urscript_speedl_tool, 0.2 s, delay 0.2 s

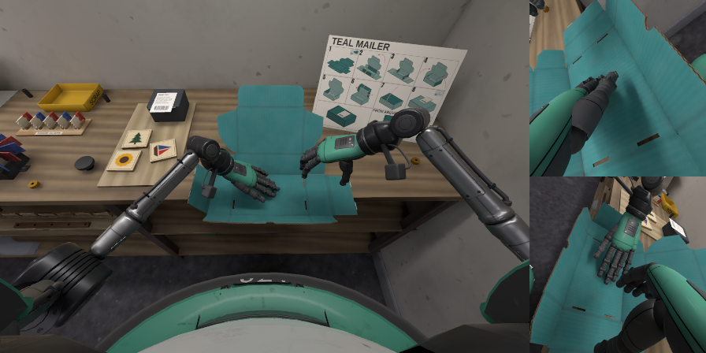R 153 447 306, -1 100 0, -96 -1 27, 83, tips 15 -2 125, 21 96 125, 4 96 125, -12 97 122, -28 97 106. L -72 574 328, -17 99 2, -98 -17 -7, 32, tips 55 -104 74, 28 -144 97, 6 -158 96, -16 -144 98, -40 -123 85. Base. Head -1 55. Camera 1438, 0 82 57, 100 0 0

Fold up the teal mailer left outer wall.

speedl(in_tool([0.000, 0.000, 0.000, 0.00, 0.00, 0.00]), a=5) # right
rq_move(35) # right
set_thumb([0.000, 0.000, 0.000]) # right
set_index([0.000, 0.000, 0.000]) # right
set_middle([0.000, 0.000, 0.000]) # right
set_ring([0.000, 0.000, 0.000]) # right
set_little([0.000, 0.000, 0.000]) # right
speedl(in_tool([-0.006, 0.002, -0.004, 0.00, 0.00, 0.00]), a=5) # left
rq_move(210) # left
set_thumb([0.000, 0.000, 0.000]) # left
set_index([0.000, 0.000, 0.000]) # left
set_middle([-0.006, 0.012, 0.009]) # left
set_ring([-0.001, -0.002, -0.005]) # left
set_little([0.000, 0.000, 0.000]) # left
set_base([0.000, 0.000, 0.00])
set_head([0.00, 0.00])
